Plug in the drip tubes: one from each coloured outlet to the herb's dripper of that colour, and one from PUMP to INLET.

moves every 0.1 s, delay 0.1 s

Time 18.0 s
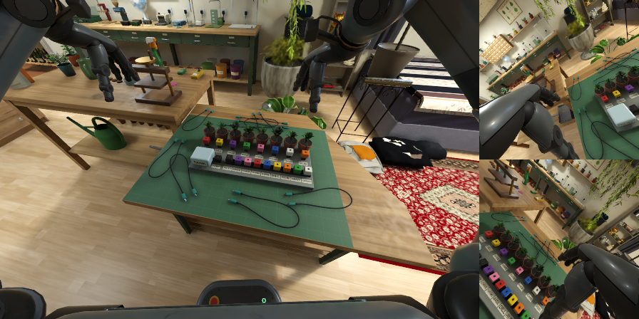C548 R546554354499600500498500600096t517487622i529606624m506607625r482607621e612547285 L426547353500600500501500400096t517513622i529394623m506393625r482393621e382557274 E499547

hold
Lm500502500
Lm500519499r501511502
Lm500544486r504542495
Li500501500m500555464r505563468
Lm500540458r503550450
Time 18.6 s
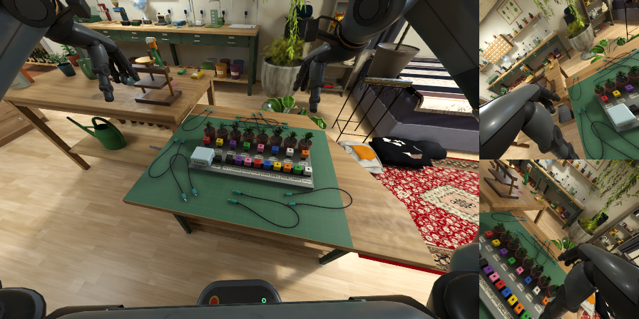C548 R546554354499600500498500600096t517487622i529606624m506607625r482607621e612547285 L426547353500600500501500400080t517513622i529395624m506439609r486438613e382557274 E499547

Lm500517470r501523457
hold
Lm500502493r500501493
Lm500501495r500499495
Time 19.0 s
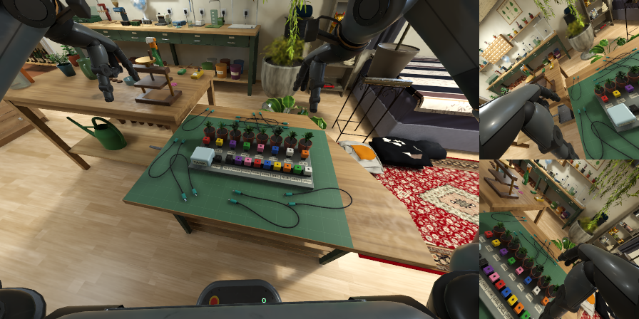C548 R546554354499600500498500600096t517487622i529606624m506607625r482607621e612547285 L426547353500600500501500400071t517513622i529395624m506456578r487461570e382557274 E499547

Rm500498500
Rm500481499r501490501
Rm500456486r504458495
Ri500499500m500445464r505437468
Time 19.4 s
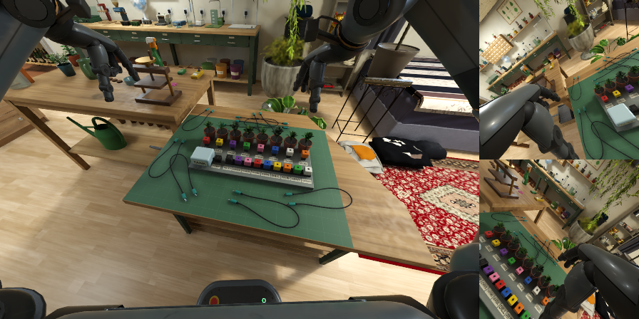C548 R546554354499600500498500600091t517487622i529606624m506584622r484590622e612547285 L426547353500600500501500400071t517513622i529395624m506457575r487460567e382557274 E499547

Rm500459458r503450449
Rm500483470r501478455
Rm500496487
Rm500499494r500500492
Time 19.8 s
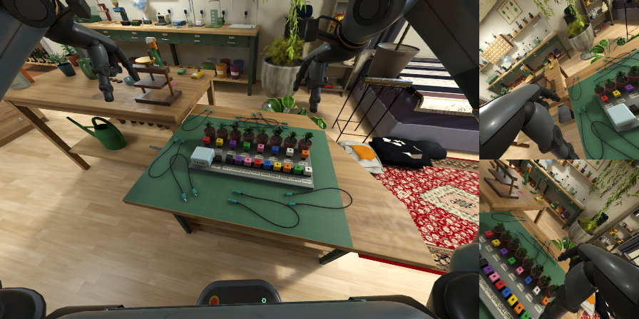C548 R546554354499600500498500600071t517487622i529605624m506544581r487540571e612547285 L426547353500600500501500400071t517513622i529395624m506457575r487460567e382557274 E499547

Rm500500495
hold
L499499503502500500500
L497497507505499501500
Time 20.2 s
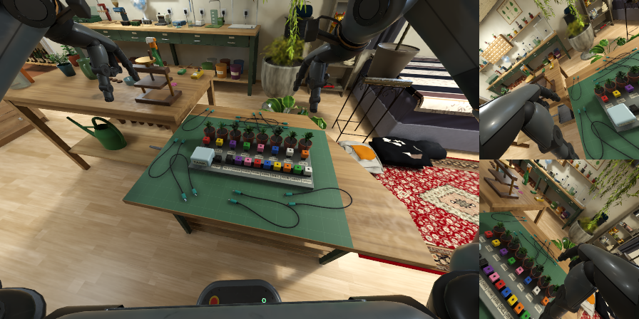C548 R546554354499600500498500600071t517487622i529605624m506544575r487540567e612547285 L426547354500600501501501400071t517513622i529395624m506457575r487460567e382557274 E499547

L495495511507499502500e498496497
L493492514510499504500e497495495
L491489518514498505500e497497495
L490486521516499507500e496495493
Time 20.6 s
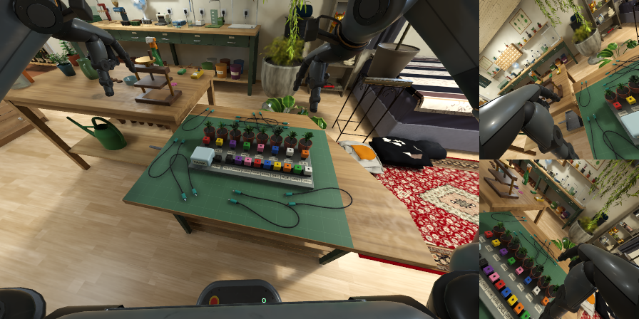C548 R546554354499600500498500600071t517487622i529605624m506544575r487540567e612547285 L423543360495599516503516401071t517513622i529395624m506457575r487460567e381555272 E499547

L488482522518500509500e495494491
L488478523521501511500e494495489
L489475523523503514500e494495488
L491470521524505518500e495492488
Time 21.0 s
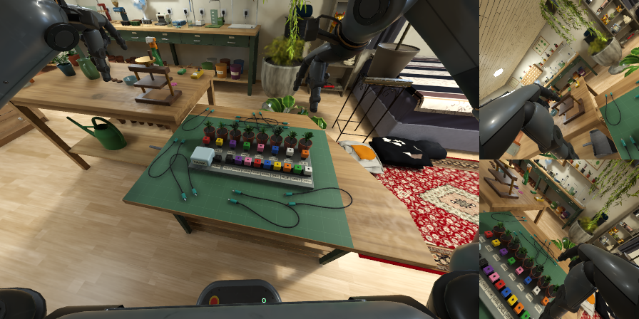C548 R546554354499600500498500600071t517487622i529605624m506544575r487540567e612547285 L418534372480587545496545411071t517513622i529395624m506457575r487460567e379552268 E499547

L495467518525507521500e495491487
L501465515525510525500e495490486
L508466511523512528500e496489487
L515468507522514532500e497489488
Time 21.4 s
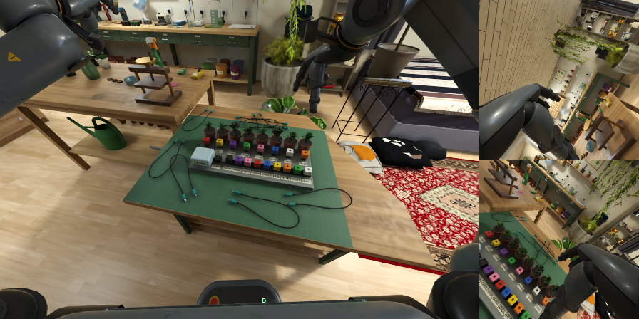C548 R546555354499600500498500600071t517487622i529605624m506544575r487540567e612547285 L417518379463555575464566434071t517513622i529395623m506457575r487460567e377548263 E499547

L521471503521516535500e497490488
L526477499519517538500e498488488
L529485496516517541500e499487489
L530495495513517544500e499488490
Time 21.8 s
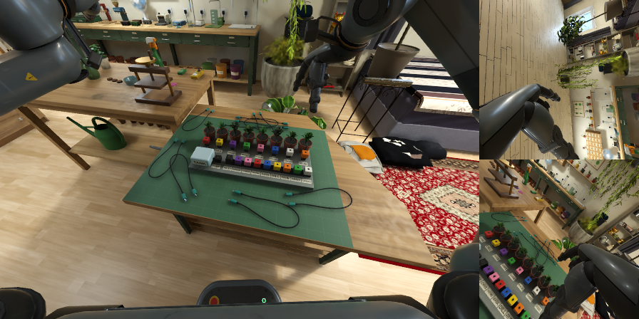C548 R546554354499600500498500600071t517487622i529605624m506544575r487540567e612547285 L428506380466509594418547466071t517513622i529395623m506457575r487460567e376543258 E499547

L528505493511517545500e499488489
L523516492508517546500
L515528491504516546500
L507537490501515545500e500490489
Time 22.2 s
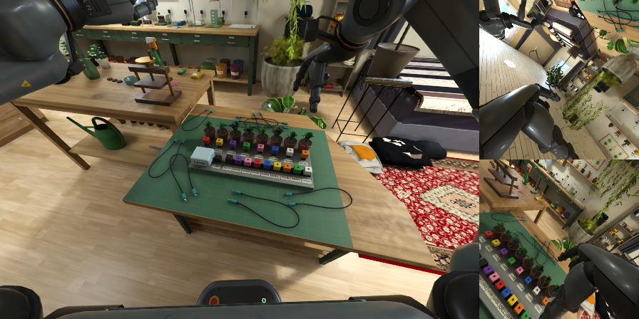C548 R546554354499600500498500600071t517487622i529605624m506544575r487540567e612547285 L439512376495482598401485492071t517513622i529395623m506457575r487460567e376537253 E499547

L498546489498514545500e500492490
L486553489495512543500e500492489
L477553487492511540500e500493489
L469553484489510537500e501493490
